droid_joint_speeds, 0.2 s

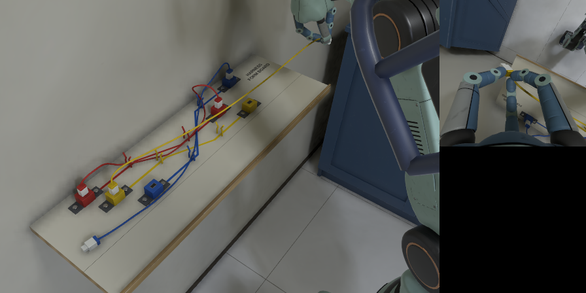R joints 35 16 73 -18 81 -110, 381 -369 154, -22 -36 -91, 17 90 -40, 8, tips 0 -22 147, 7 1 142, -7 1 142. Torso joints 112. Base. Camera 65 558 728, 39 -60 -70, -84 -55 0

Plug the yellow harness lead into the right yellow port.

[0.03, 0.49, -0.66, 0.15, 0.33, -0.08, 1.00, 0.000, 0.000, 0.000, 0.000, 0.000, 0.000, 0.000, 0.000, 0.000, 0.000, 0.000, 0.000, 0.00]
